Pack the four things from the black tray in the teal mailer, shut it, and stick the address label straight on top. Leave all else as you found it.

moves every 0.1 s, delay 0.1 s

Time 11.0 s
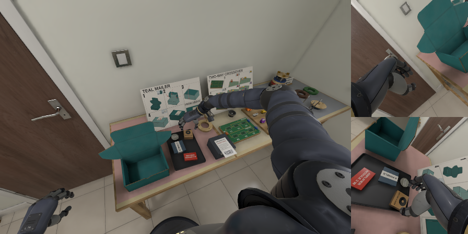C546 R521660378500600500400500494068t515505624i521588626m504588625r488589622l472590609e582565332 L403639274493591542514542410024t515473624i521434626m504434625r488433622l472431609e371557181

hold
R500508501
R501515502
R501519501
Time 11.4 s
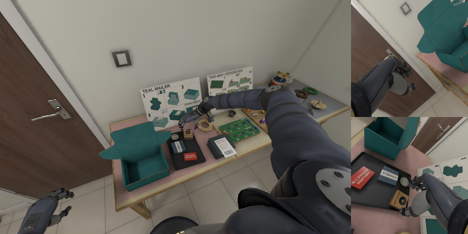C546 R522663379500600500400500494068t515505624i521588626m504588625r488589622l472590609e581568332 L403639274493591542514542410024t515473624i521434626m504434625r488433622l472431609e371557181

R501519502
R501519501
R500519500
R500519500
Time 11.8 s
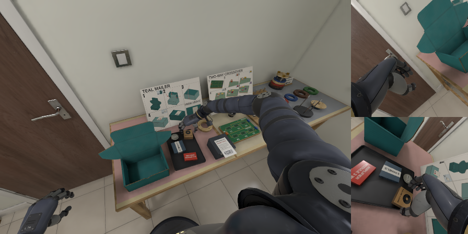C546 R522671379500600500400500494068t515505624i521588626m504588625r488589622l472590609e578574331 L403639274493591542514542410024t515473624i521434626m504434625r488433622l472431609e371557181

R500517500
R501511500
hold
hold
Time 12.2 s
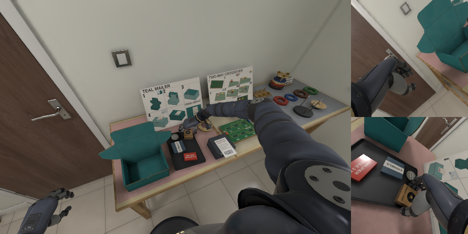C546 R522676379500600500400500494068t515505624i521588626m504588625r488589622l472590609e575578331 L403639274493591542514542410024t515473624i521434626m504434625r488433622l472431609e371557181

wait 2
Rt500505500i500497500m500496500r500496500l500497500
Ri500496500m500495500r500495500l500496500
Rt500505500m500495500r500495500l500497500
Rt500505500i500496500m500495500r500495500l500500499
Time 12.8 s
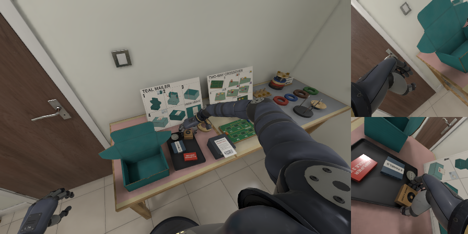C546 R522676379500600500400500494061t515509624i521585626m504585625r488585622l473584611e576578331 L403639274493591542514542410024t515473624i521434626m504434625r488433622l472431609e371557181

Rt500505500i500496500m500495500r500495500l499503498
Ri500496500m500499500r500495500l499503498
Rt500499500i500495500m500501500r500501500l499508498
Rt500503500i500499500m500499500r500499500
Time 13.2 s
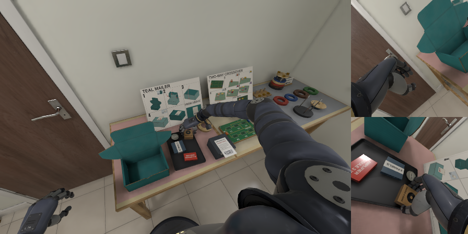C546 R522676379500600500400500494056t515511624i521582626m504582625r488582622l473584611e576578331 L403639274493591542514542410024t515473624i521434626m504434625r488433622l472431609e371557181

Rt500511499i500496499m500496499
Rt501518498i500493499m500494499
R500500500t501518498i500492499r500498500
Rt501518497i500490499m500493499r500497500e501504499
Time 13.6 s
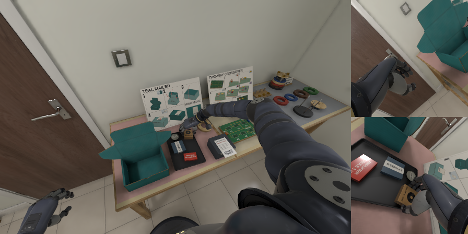C546 R522676379500600500400500494053t515513624i521581625m504582625r488582622l472590609e576578331 L403639274493591542514542410024t515473624i521434626m504434625r488433622l472431609e371557181

Rt501518498e504509496
Re506513494
Rt500518498e507514492
Re506514492
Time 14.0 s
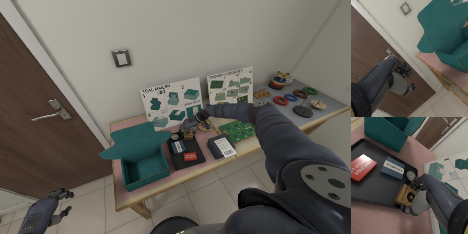C546 R522676379500600500400500494053t516513624i521581625m504581625r487581622l472590609e578583329 L403640274493591542514542410024t515473624i521434626m504434625r488433622l472431609e371557181

Re505514492
Re503514493
R500500500500499500500e502515492
Re501515491
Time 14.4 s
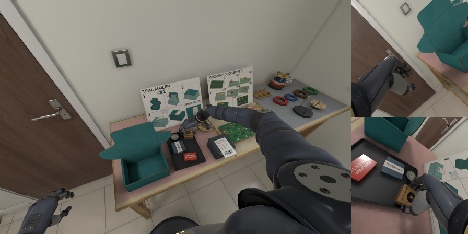C546 R522676379500600500400500494053t516513624i521581625m504581625r487581622l472590609e579589325 L403640274493591542514542410024t515473624i521434626m504434625r488433622l472431609e371557181

R500500500500500500500e501515491
Re500515491
Re498516491
Re497516491
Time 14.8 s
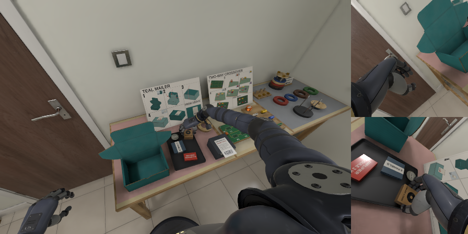C546 R522676379500600500400500494053t516513625i521581625m504581625r487581622l472590609e579595321 L403640274493591542514542410024t515473624i521434626m504434625r488433622l472431609e371557181

Re496516491
Re495516491
Re493516491
Re492515491
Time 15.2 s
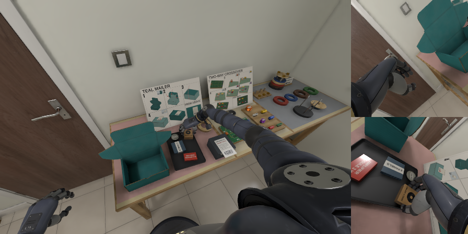C546 R522676379500600500400500494053t516513625i521581625m504581625r487581622l472590609e577602317 L403639274493591542514542410024t515473624i521434626m504434625r488433622l472431609e371557181

Rt499518497e490515491
Re489515491
Re487515491
Re486514492
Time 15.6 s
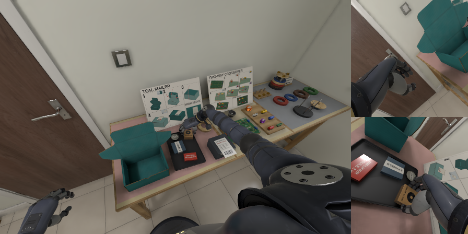C546 R522676379500600500400500494053t515513624i521581625m504581625r487581622l472590609e573608313 L403640274493591542514542410024t515473624i521434626m504434625r488433622l472431609e371557181

Re485513492
Re483512493
R500496500e484511493
R500481500e495506495
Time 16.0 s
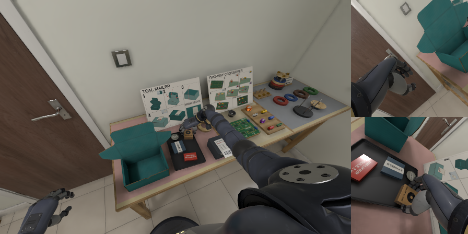C546 R522676379500600500400500494053t515513624i521581625m504581625r487582622l472590609e566614310 L403640274493591542514542410024t515473624i521434626m504434625r488433622l472431609e371557181

R499463499500501499500e508502495
R499455492500507499500e517505487
R496457482500515500500
R493470470500524500500
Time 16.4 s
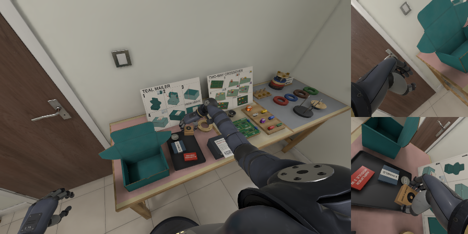C546 R521659375500600500400500504053t515513624i521581625m504581625r487582622l472590609e572617304 L403640274493591542514542410024t515473624i521434626m504434625r488433622l472431609e371557181

R491484462500531500500
R490492457499534500500e509526445
R490494457500535500500e499524445
R489494458500535500500e490521445
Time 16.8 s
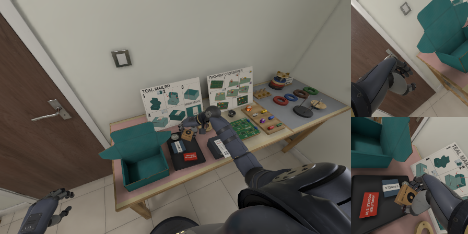C546 R518654358501600500414501550053t515513624i521581625m504581625r487582622l472590609e576627282 L403639274493591542514542410024t515473624i521434626m504434625r488433622l472431609e371557181

R487494459500534501500e478520445
R486494463500530501500e460519447
R490497478500517500500e466512466
R495499492
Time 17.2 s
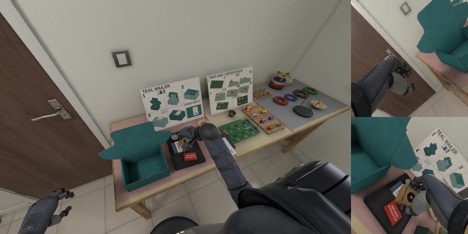C546 R513651344499600500441499581053t515513624i521581625m504581625r487582622l472590609e565634262 L403639274493591542514542410024t515473624i521434626m504434625r488433622l472431609e371557181

R499500500499500499500
hold
hold
hold
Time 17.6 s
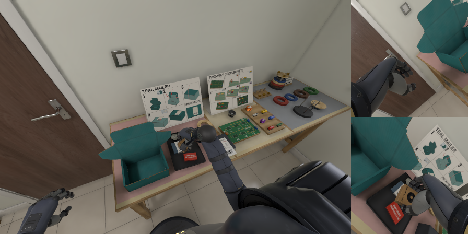C546 R513652344500600500441500581053t515513624i521581625m504581625r487582622l472590609e563634261 L403639274493591542514542410024t515473624i521434626m504434625r488433622l472431609e371557181

hold
hold
R500500499
R500500499500500501500
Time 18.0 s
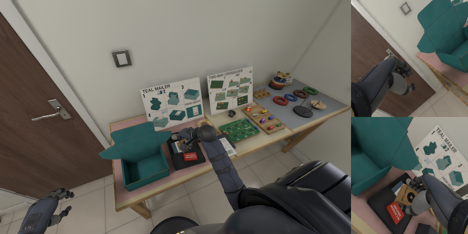C546 R513651344500600500441501581053t515513624i521581625m504581625r487582622l472590609e564634262 L403640274493591542514542410024t515473624i521434626m504434625r488433622l472431609e371557181

hold
hold
R504497497506499505500
R508494494511498510500
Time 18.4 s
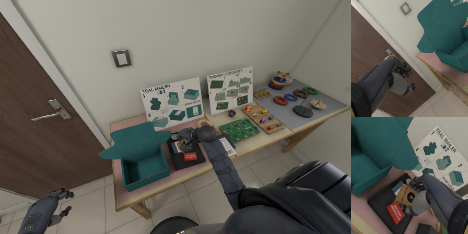C546 R513651343497600503440496580053t515513624i521581625m504581625r487582622l472590609e565634259 L403640274493591542514542410024t515473624i521434626m504434625r488433622l472431609e371557181

R512492491514497512500
R512491491514497512500
R511492492514497512500e526488466
R510493493514497512500
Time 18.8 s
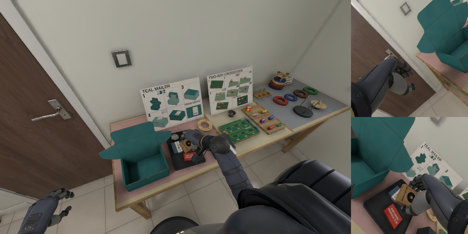C546 R517647341479595522440469574053t515513624i521581625m504581625r487582622l472590609e574631244 L403639274493591542514542410024t515473624i521434626m504434625r488433622l472431609e371557181

R510493493514497513500e523486470
R511493493514497513500e521486473
R511493493514497513500
R510493493514497512500
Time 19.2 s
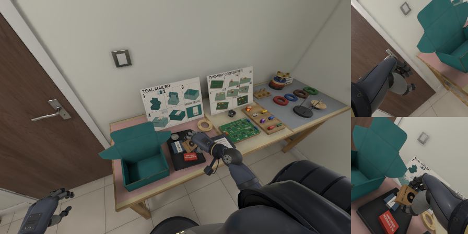C546 R521644338461583540445444562053t515513624i521581625m504581625r487582622l472590609e586624233 L403639274493591542514542410024t515473624i521434626m504434625r488433622l472431609e371557181

R508494494512497511500e544473501
R509497496509499509500e526482499
R508498497508499508500e499497489
R507495495511498509500e466513475
